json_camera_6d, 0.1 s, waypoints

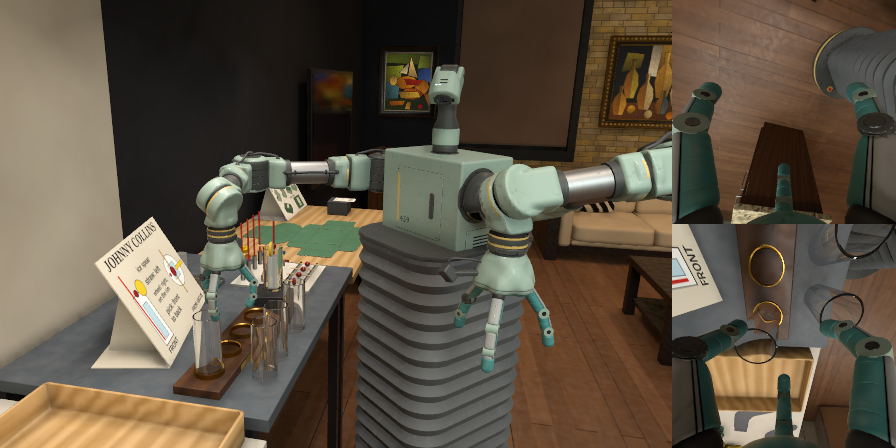R -246 178 1176, -1 97 26, 77 17 -61, 91, tips 0 -54 146, 46 27 147, -46 27 147. L 259 185 852, -1 96 26, -55 -23 80, 142, tips 0 82 147, 71 -41 147, -71 -41 147. Base. Camera 670, 1 -97 -26
{"right": {"position": [-0.246, 0.178, 1.176], "rotation": [0.639, -0.193, 0.745, 0.769, 0.175, -0.615], "gripper": 0.091, "thumb": [0.000, -0.054, 0.146], "index": [0.046, 0.027, 0.147], "middle": [-0.046, 0.027, 0.147]}, "left": {"position": [0.259, 0.185, 0.852], "rotation": [-0.834, 0.137, -0.535, -0.552, -0.227, 0.802], "gripper": 0.142, "thumb": [0.000, 0.082, 0.147], "index": [0.071, -0.041, 0.147], "middle": [-0.071, -0.041, 0.147]}, "base": [0.000, 0.000, 0.000]}

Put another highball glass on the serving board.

{"right": {"position": [-0.183, 0.179, 1.189], "rotation": [0.615, -0.207, 0.761, 0.788, 0.168, -0.592], "gripper": 0.091, "thumb": [0.000, -0.054, 0.147], "index": [0.046, 0.026, 0.147], "middle": [-0.046, 0.027, 0.147]}, "left": {"position": [0.259, 0.185, 0.851], "rotation": [-0.834, 0.136, -0.535, -0.552, -0.226, 0.802], "gripper": 0.142, "thumb": [0.000, 0.082, 0.147], "index": [0.071, -0.041, 0.147], "middle": [-0.071, -0.041, 0.147]}, "base": [-0.001, -0.001, 0.000]}
